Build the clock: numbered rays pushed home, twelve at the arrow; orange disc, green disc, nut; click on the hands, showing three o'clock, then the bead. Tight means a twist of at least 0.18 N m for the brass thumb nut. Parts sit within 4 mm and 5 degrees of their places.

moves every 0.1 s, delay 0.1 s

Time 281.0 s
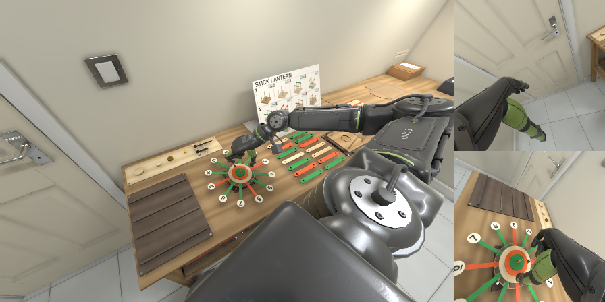C548 R514626351497600497400497501040t516505623i516576608m506543574r490540566l479540560e602553322 L360562206499600500566501425096t515512623i521394624m504394625r487393622l472396602e405567143 E459548

Rt500511484i500497500
Rt500510487
Rt500504498i500499500
Rt500501501i501496499m500500498r500500498l500500499
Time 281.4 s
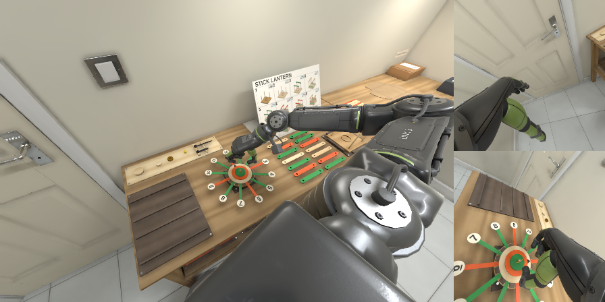C548 R514626351497600497400497501026t516517609i516573608m506543574r490540566l479540560e602553322 L360562206499600500566501425096t515512623i521394624m504394625r487393622l472396602e405567143 E459548

Rt501504499i500499500m500501500r500500499l500499500
Rt500501497
Rt500503497i500499499m500500498r500500498l500500498
Rt500500499i500501500m500500501r500500501l500500501
R498500501500501500500t500502499i500498499m500499500r500500501l500501500
R495500501t500503500i500497500m500500497r500501498l500501498
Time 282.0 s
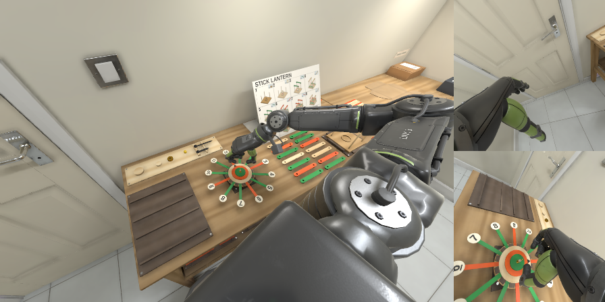C548 R514626351497600497400497501023t516520606i517571607m506544573r490540565l479539559e602553322 L360562206499600500566501425096t515512623i521394624m504394625r487393622l472396602e405567143 E459548

R486499504500504500500t501501500i500501501m500500501r500500501l501500500
R474499508500507499500r500500501l500499501
R459499512500510499500l500500501e471495530
R446500516500514499500l500500501e457493539
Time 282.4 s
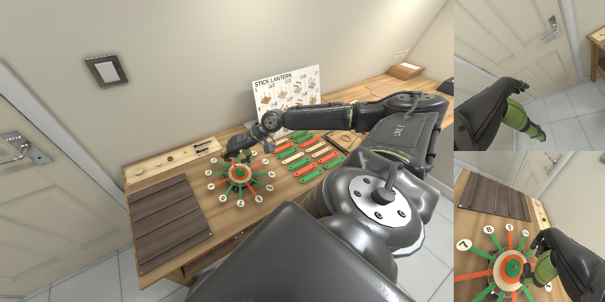C548 R506626354498600497400498509021t517522606i517572608m506543574r490540566l479539559e594552330 L360562206499600500566501425096t515512623i521394624m504394625r487393622l472396602e405567143 E459548

R438500519500516499500e447492541
R434499520501517499500e440495538
R434498520502517499500e437497531
R434499519502518500500e434501524 Le500501500
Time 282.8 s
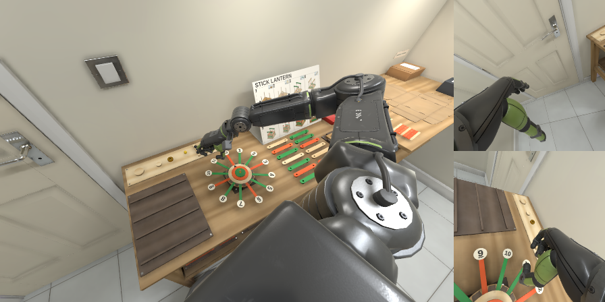C548 R478627361499600497405500532022t517521606i517572608m506543575r490540566l479539560e568550346 L360563206499600500566500425096t515512623i521394624m504394625r487393622l472396602e405568143 E459548

R435501520501518500500e432504518
R434504520501518500500
R441511518502516500500
R453520515502513500500
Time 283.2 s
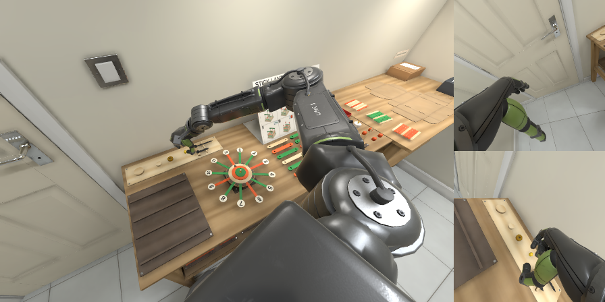C548 R449628369499600498417500556022t517521606i517572608m506543575r490540566l479539560e539553351 L360563206499600500566501425096t515512623i521394624m504394625r487393622l472396602e405567143 E459548

R467526511502509500500
R481528507501506500500
R493522504e484512495
R500513501
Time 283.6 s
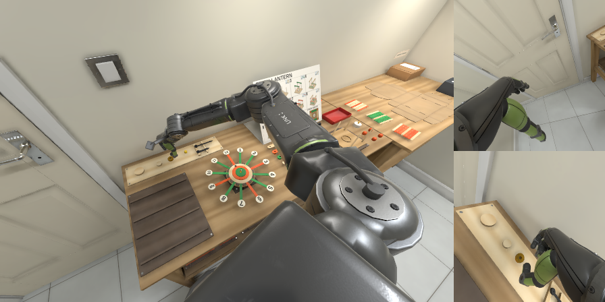C548 R436639373500600499424500565022t517521606i517572608m506543575r490540566l479539560e525561348 L361563206500600500566501425096t515512623i521394624m504394625r487393622l472396602e406568143 E459548

R502505501
R502502500
hold
hold
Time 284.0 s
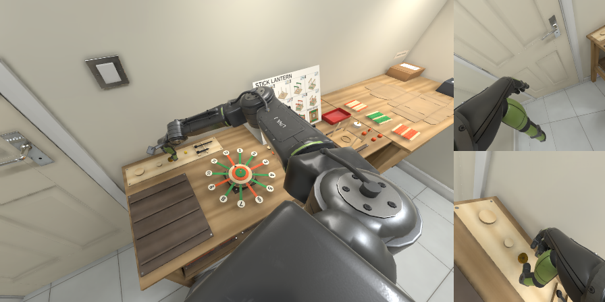C548 R436642373499600500424500565022t517521606i517572608m506543575r490540566l479539560e525562348 L361563206500600500566501425096t515512623i521394624m504394625r487393622l472396602e406568143 E459548

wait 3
R502499500
R503498500
hold
hold
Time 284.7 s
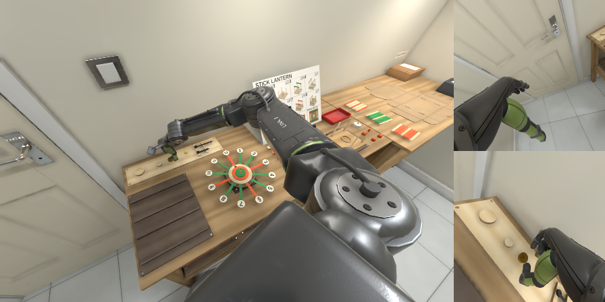C548 R436642373499600500424500565022t517521606i517572608m506543575r490540566l479539560e525562348 L361563206499600500566501425096t515512623i521394624m504394625r487393622l472396602e406568143 E459548

R501499500
R501501500
R501503500
R501507500501501500500
R501511500
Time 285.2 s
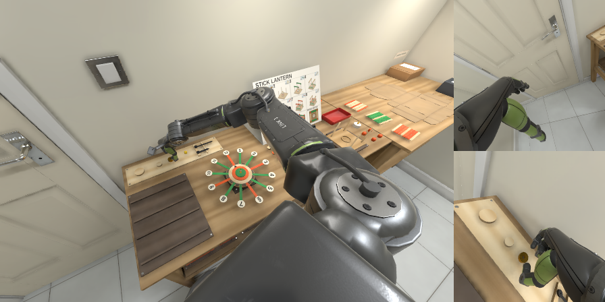C548 R436644374499600500425499566022t517521606i517572608m506543575r490540566l479539560e525563348 L361563206499600500566501425096t515512623i521394624m504394625r487393622l472396602e406568143 E459548

R501514499
R501513500
R502509499
R502504500
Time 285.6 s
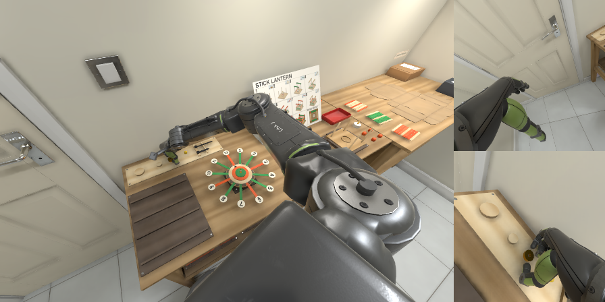C548 R436650373499600501425499566022t517521606i517572608m506543575r490540566l479539560e524567347 L361563206500600500566501425096t515512623i521394624m504394625r487393622l472396602e406568143 E459548

hold
hold
Rt500505500i500495500
hold
hold
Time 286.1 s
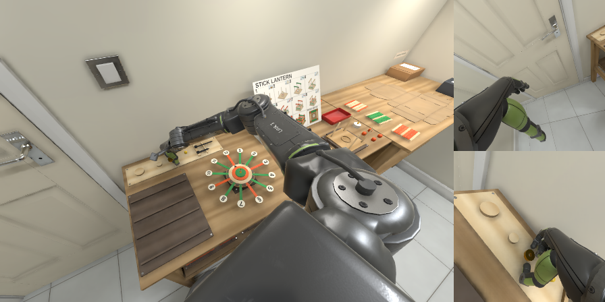C548 R436650374499600501425499566018t517524606i517570607m506543575r490540566l479539560e523567347 L361563206500600500566501425096t515512623i521394624m504394625r487393622l472396602e406568143 E459548

Rt500502500i500495500
hold
Rt500502500i500496500
Rt500498500i500500501
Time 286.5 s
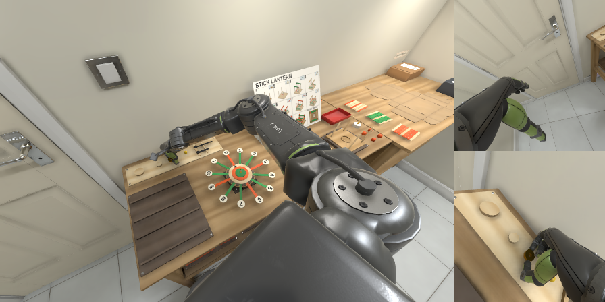C548 R436650374499600501425499566013t517527606i517565607m506543575r490540566l479539560e523567347 L361563206499600500566501425096t515512623i521394624m504394625r487393622l472396602e406568143 E459548

Rt500501499i500498499m500500498r500500499l500500499
R501500500t500502499i500497499m500500497r500500497l501500497
Rt500504499i500496499m500500497
Rm500500497r500500497
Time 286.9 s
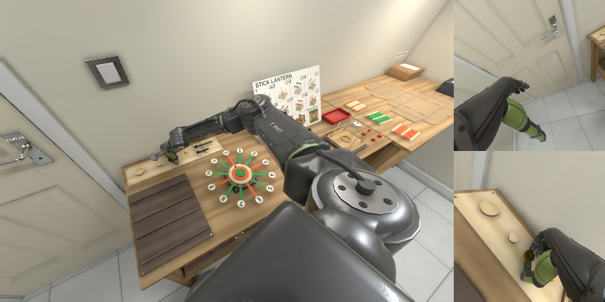C548 R436650374499600501425499566012t517527606i518564607m506543572r490540564l479539558e523567347 L361563206500600500566501425096t515512623i521394624m504394625r487393622l472396602e406568143 E459548

Ri501496499m500500497r500500497l500500498
Rt501503499m500500497l500500498
Rm500500497r500500497l500500498
R501497500m500500497r500500497l501501498
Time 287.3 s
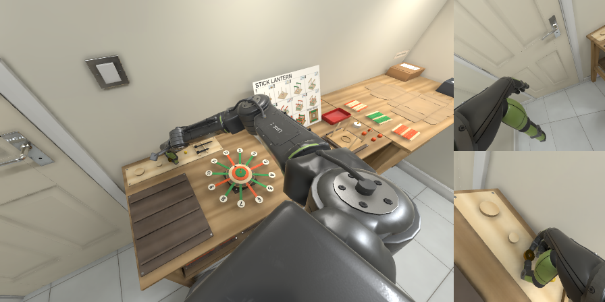C548 R436650374499600501425499566011t517528606i518564607m506543569r490540561l479539555e523567347 L361563206499600500566501425096t515512623i521394624m504394625r487393622l472396602e406568143 E459548

R501494500
R501484500m500501498r500501498l500501498
R502475499500498501500
R505467498500494501500e512478506
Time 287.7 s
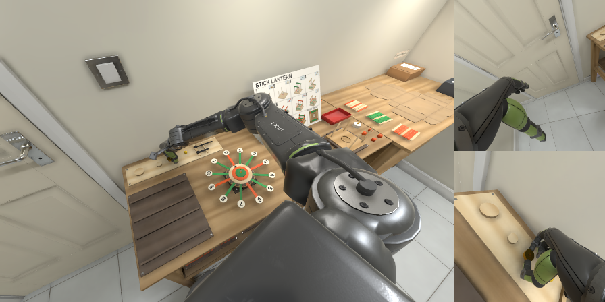C548 R436646373499600501425499566011t518528606i518564607m506544566r490541558l479540553e526564348 L361563206500600500566500425096t515512623i521394624m504394625r487393622l472396602e406568143 E459548

R510464497500489500500t499502499m500500499r499501499l500501499e518473506
R516469495500480500500
R522477493500473500500e527477504
R524486493500471500500e525486502 Le500500499
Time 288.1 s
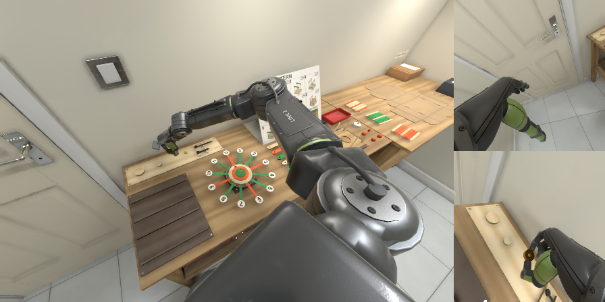C548 R442633372499600501411499546011t517529606i518564607m506544565r490542557l478541552e535553350 L361563206500600500566501425096t515512623i521394624m504394625r487393622l472396602e406568143 E459548

R523492494500472500500
R523497493500472500500
R523497493500472500500e520511499
R526498493500468499500
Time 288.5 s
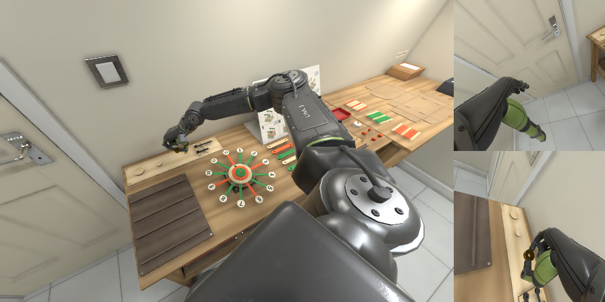C548 R451629369499600501400499506011t517529606i518564608m506544565r490542557l478541552e545555350 L360563206499600500566501425096t515512623i521394624m504394625r487393622l472396602e405568143 E459548

R529499492500465499500
R532500490500462499500
R535500489500457499500e502508499
R538499488499452499500e497506499
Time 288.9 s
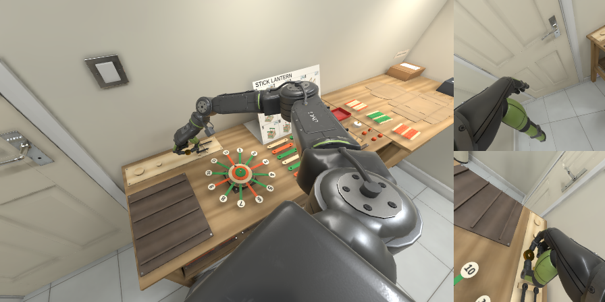C548 R466629364500600501416500446011t517529606i518564608m506544565r490542557l478541552e550560350 L360563206499600500566501425096t515512623i521394624m504394625r487393622l472396602e405567142 E459548

R539499488499451500500e494504500
R540500488500450499500e492500501
R539500488500451499500e493497501
R540499487500451499500
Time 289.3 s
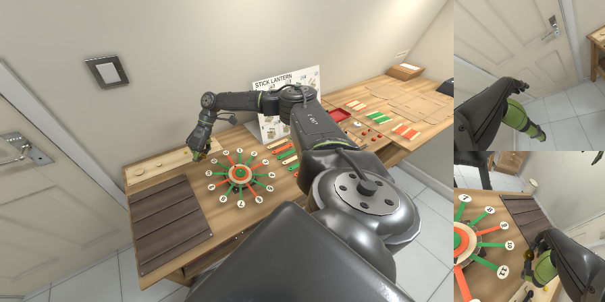C548 R480629360499600501466500406011t517529606i518564608m506544565r490542557l478541552e549561350 L360563206500600500566500425096t515512623i521394624m504394625r487393622l472396602e405568142 E459548

R540499487500450498500
R540500488500450498500
R540500489500451498500e506493500
R539499489500452499500e512492499
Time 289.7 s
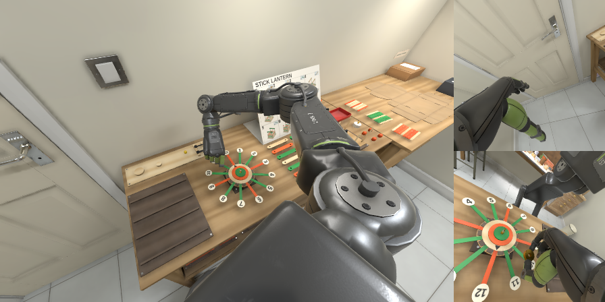C548 R497629355499600500538500408011t517529606i518564608m506544565r490542557l478541552e551559350 L360563206499600500566501425096t515512623i521394624m504394625r487393622l472396602e405567142 E459548

R536499489500455499500e516492498
R531500491501462499500
R524501493501472499500
R515503496500482499500
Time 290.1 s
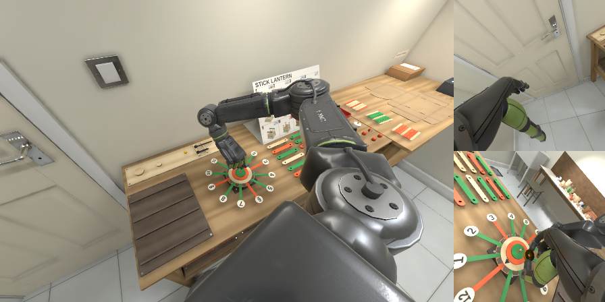C548 R513629350499600500587501450011t517529606i518564608m506544565r490542557l478541552e558557349 L360563206499600500566501425096t515512623i521394624m504394625r487393622l472396602e405568143 E459548

R507506498500491499500
R503507499
R501505500
R501503500500500500500
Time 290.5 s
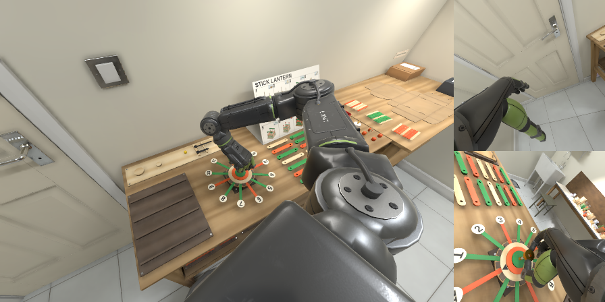C548 R514632350500600500590500457011t517529606i518564608m506544565r490542557l478541552e558558348 L360563206499600500566500425096t515512623i521394624m504394625r487393622l472396602e405568143 E459548

hold
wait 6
R501499499
R501500499
R501501499
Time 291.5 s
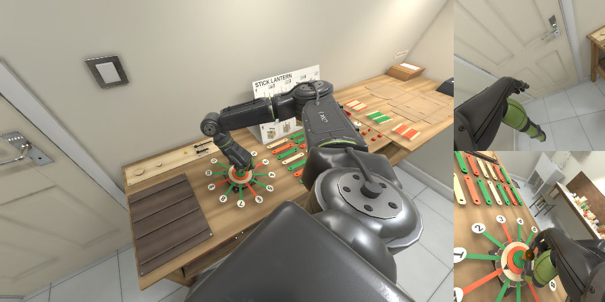C548 R514633350500600500591500458011t517529606i518564608m506544565r490542557l478541552e558558349 L360563206499600500566501425096t515512623i521394624m504394625r487393622l472396602e405568143 E459548

R501503500
R501505500
R501507500
R501507500
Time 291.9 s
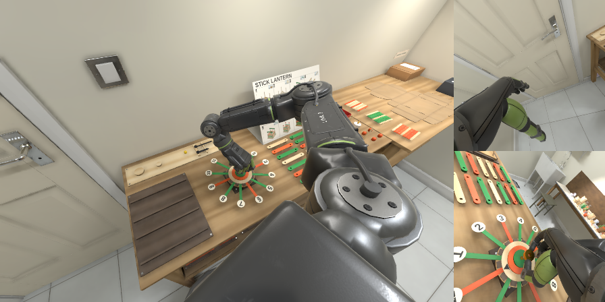C548 R514635350500600500590500457011t517529606i518564608m506544565r490542557l478541552e557559349 L360563206499600500566501425096t515512623i521394624m504394625r487393622l472396602e405568143 E459548

R501506500
R502505499
R502504499
R501502500
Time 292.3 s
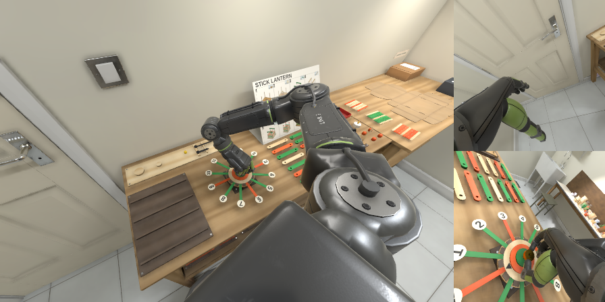C548 R515638350500600500590500457011t517529606i518564608m506544565r490542557l478541552e557560349 L360563206499600500566501425096t515512623i521394624m504394625r487393622l472396602e405568143 E459548

hold
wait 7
R501500499
hold
R501502499
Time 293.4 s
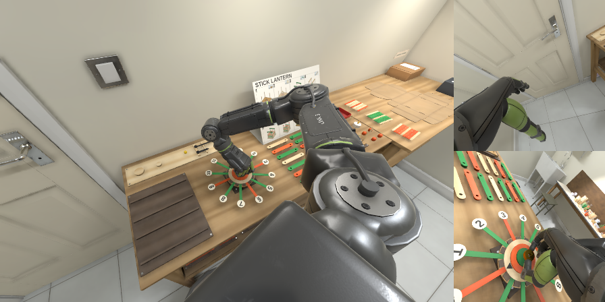C548 R514638350500600500590500457011t517529606i518564608m506544565r490542557l478541552e557560349 L360563206499600500566501425096t515512623i521394624m504394625r487393622l472396602e405568143 E459548

R501503500
R501503500
R501503499
R501502499
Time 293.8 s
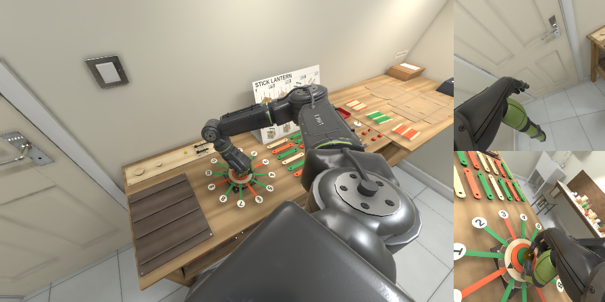C548 R514640350500600500590500457011t517529606i518564608m506544565r490542557l478541552e556561349 L360563206499600500566501425096t515512623i521394624m504394625r487393622l472396602e405568143 E459548

hold
hold
R501500500
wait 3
R500499500500505500500
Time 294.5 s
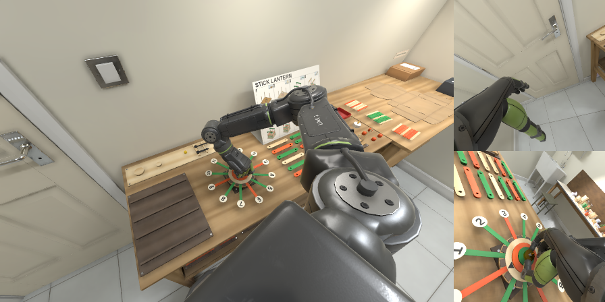C548 R514640350500600500590500457011t517529606i518565608m506544565r490542557l478541552e556561349 L360563206499600500566501425096t515512623i521394624m504394625r487393622l472396602e405568143 E459548

R500499500500512501500
R500499500501527501500t501502499i500496499r500501500e505500499
R500499500501541500500
R500499501500550500500
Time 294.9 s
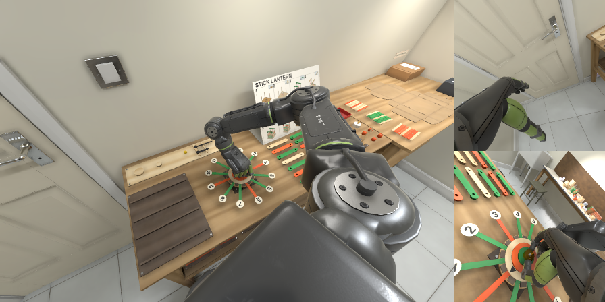C548 R514640350500600501568501426011t518529606i518565608m506544565r490542557l478541552e559562348 L360563206499600500566501425096t515512623i521394624m504394625r487393622l472396602e405568143 E459548

R500500501499554500500e524499493
R501500501500554501500
R501499501500554501500
R501499501500555500500
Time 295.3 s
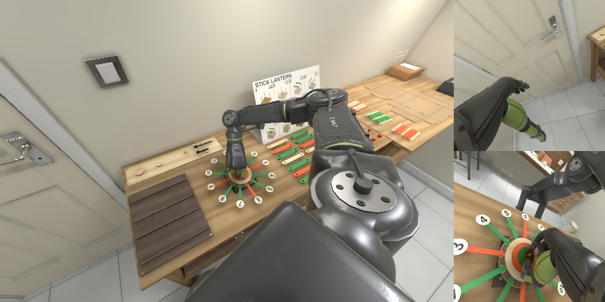C548 R514640350500600500491500400011t518529606i518564608m506544565r490542557l478541552e571561344 L360563206499600500566501425096t515512623i521394624m504394625r487393622l472396602e405568142 E459548

R502500501500554500500
R502500501500555500500
R503500501501555500500
R503499501501552501500
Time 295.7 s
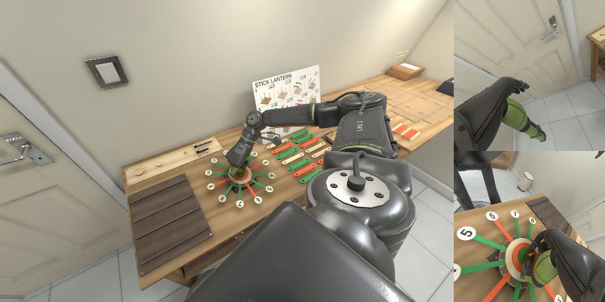C548 R514640351500600500421500439011t518529606i518565608m506544565r490542557l478541552e588558335 L360563206499600500566501425096t515512623i521394624m504394625r487393622l472396602e405568143 E459548

R503500501501549501500
R503500501500539500500
R502500500500529500500
R501500500501523500500
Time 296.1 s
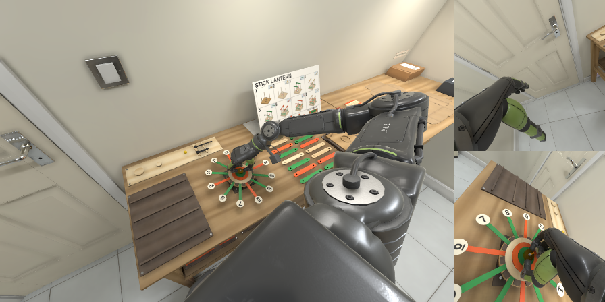C548 R515640352500600500400500496011t518529606i517565608m506544565r490542557l478541552e597554328 L360563206499600500566501425096t515512623i521394624m504394625r487393622l472396602e405568143 E459548

R502500500501522500500
R502500500500522500500
R501500499499521501500
R501500499499521501500
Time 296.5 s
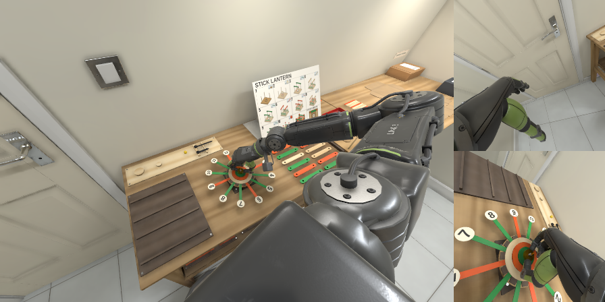C548 R515640352499600500404499528011t518529606i517565608m506544565r490542557l478541552e599552325 L360563206499600500566501425096t515512623i521394624m504394625r487393622l472396602e405568143 E459548

R501500499500521500500
R501499499500522499500
R501499500500522500500
R501500500500525500500
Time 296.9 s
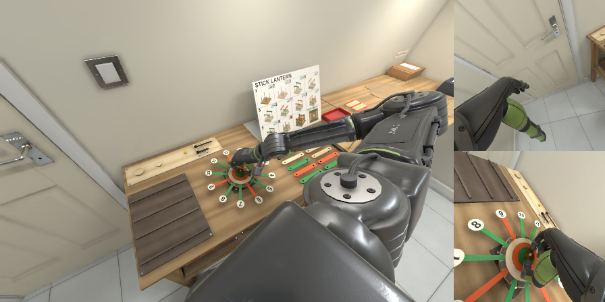C548 R515640352500600500418499557011t518529606i517565608m506544565r490542557l478541552e600552325 L360563206499600500566501425096t515512623i521394624m504394625r487393622l472396602e405568143 E459548

R501500499500532500500
R501499499500537500500
R500500499500543500500
R500500499500550500500e468516528
